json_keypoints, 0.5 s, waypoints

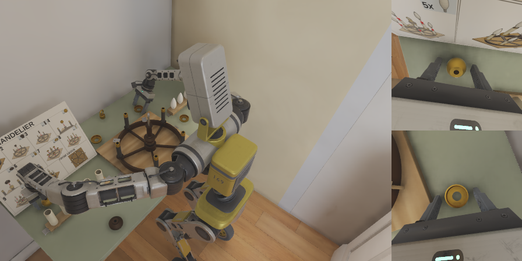R 621 -169 18, 9 47 -88, 98 -17 1, 76. L 495 495 20, 0 0 -100, -9 -100 0, 70. Base. Camera -284 627 1147, 36 -57 -74, -79 -61 8
{"right": {"points": [610.5, -225.7, 123.1, 574.0, -160.5, 17.6, 668.5, -177.3, 18.2]}, "left": {"points": [495.4, 494.9, 140.0, 491.2, 450.1, 20.0, 498.9, 539.4, 19.9]}, "base": [0.0, 0.0, 0.000]}

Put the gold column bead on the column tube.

{"right": {"points": [610.3, -225.8, 123.1, 573.8, -160.6, 17.6, 668.3, -177.4, 18.2]}, "left": {"points": [494.7, 494.9, 140.9, 492.1, 468.3, 20.9, 496.7, 521.3, 20.9]}, "base": [0.1, 0.0, 0.000]}
